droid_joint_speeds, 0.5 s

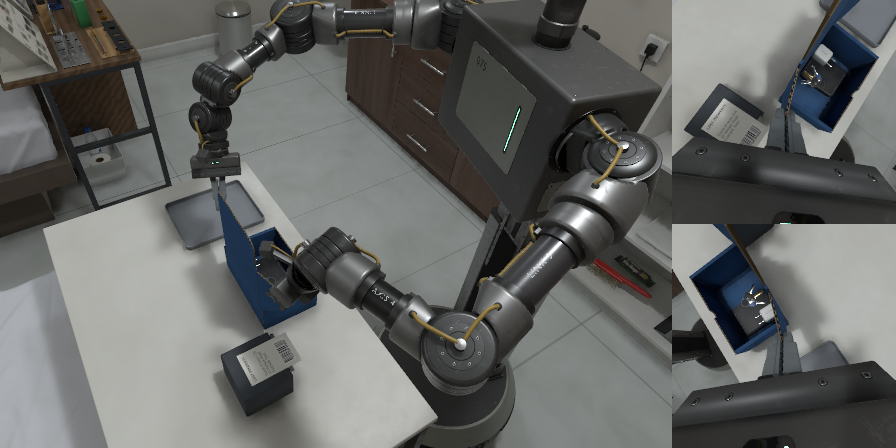R joints 85 29 -105 64 -51 24 -132, 653 -205 179, 6 48 -87, 99 -13 0, 2. L joints 67 28 -76 96 -63 -24 -88, 578 85 178, 31 -40 -86, -80 -61 -1, 2. Torso joints 874. Base. Camera 680 673 1014, -24 -65 -72, -95 30 5

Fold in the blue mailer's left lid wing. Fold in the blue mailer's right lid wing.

[-0.18, 0.25, 0.36, 0.62, 0.02, -0.75, 0.78, 1.00, -0.01, -0.19, -0.04, 0.16, -0.30, -0.52, 1.03, 1.00, 0.002, 0.000, 0.000, 0.000]
